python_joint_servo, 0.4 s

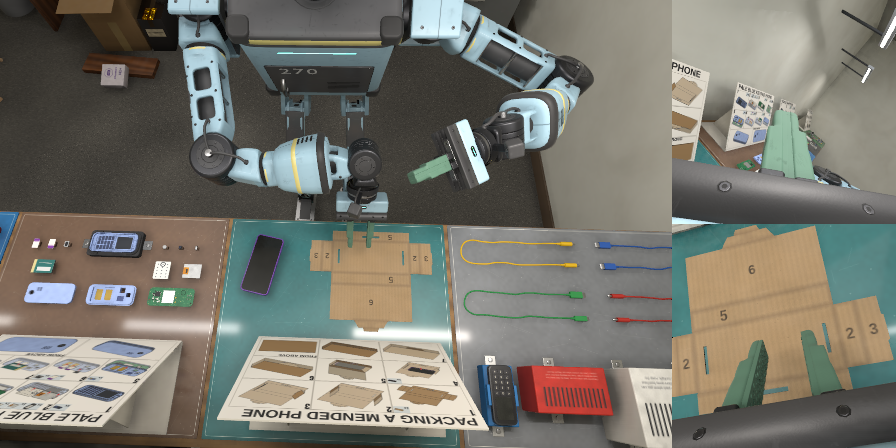R joints 101 -3 -85 92 -141 98 90, 510 101 78, 57 -1 -82, -1 -100 1, 32. L joints 75 69 -36 126 -45 12 -21, 501 180 375, 51 -84 19, -81 -40 43, 0. Torso joints 403. Base. Camera 816 50 932, -38 -1 -93, -1 100 0
right.servo_j([1.765, -0.051, -1.487, 1.614, -2.458, 1.706, 1.566])
right.gripper.move(0.032)
left.servo_j([1.305, 1.201, -0.636, 2.196, -0.786, 0.204, -0.360])
left.gripper.move(0.000)
torso.move(0.403)
base.move(0.000, 0.000, 0.000)

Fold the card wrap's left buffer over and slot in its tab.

right.servo_j([1.764, -0.051, -1.487, 1.614, -2.459, 1.705, 1.566])
left.servo_j([1.436, 1.211, -0.889, 2.198, -1.224, 0.497, 0.063])
